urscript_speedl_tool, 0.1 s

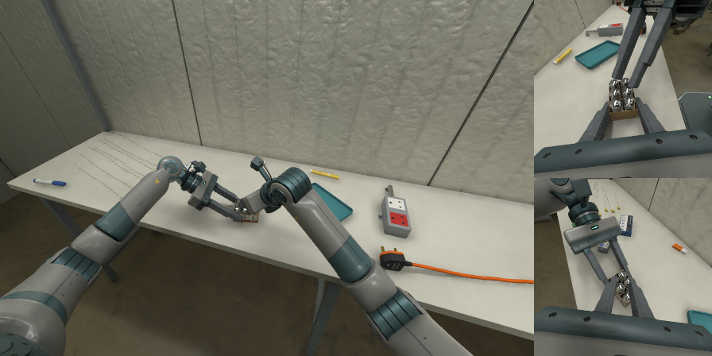R -65 512 519, -46 71 54, 76 0 65, 28. L -90 570 537, 78 62 -7, -9 -1 -100, 55. Camera 594, 0 62 78, 100 0 0

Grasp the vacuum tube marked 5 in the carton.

speedl(in_tool([-0.029, -0.006, 0.034, 0.00, 0.00, 0.00]), a=5) # right
rq_move(199) # right
speedl(in_tool([0.000, 0.000, 0.000, 0.00, 0.00, 0.00]), a=5) # left
rq_move(149) # left
